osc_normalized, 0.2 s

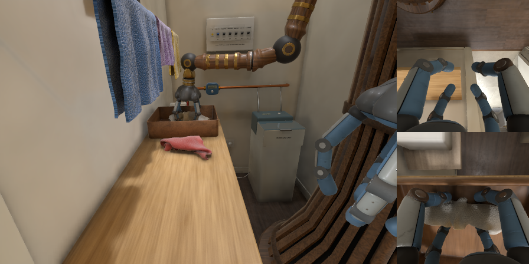R 621 -367 889, 10 -9 -99, -70 70 -14, 73, tips 0 -47 179, 47 0 179, 0 46 179, -46 0 179. L 317 408 1004, 31 0 -95, -67 71 -22, 59, tips 0 40 179, 40 0 179, 0 -39 179, -39 0 179. Base. Camera 534 632 1202, 3 -93 -36, -100 -2 -3

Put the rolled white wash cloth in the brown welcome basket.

[0.000, 0.000, 0.000, 0.000, 0.000, 0.000, 0.20, 0.000, -0.011, 0.000, 0.016, 0.000, 0.000, 0.000, 0.015, 0.000, -0.016, 0.000, 0.000, 0.000, 0.000, 0.000, 0.000, 0.000, 0.000, 0.39, 0.000, 0.000, 0.000, 0.000, 0.000, 0.000, 0.000, 0.000, 0.000, 0.000, 0.000, 0.000, 0.000, 0.000, 0.000]
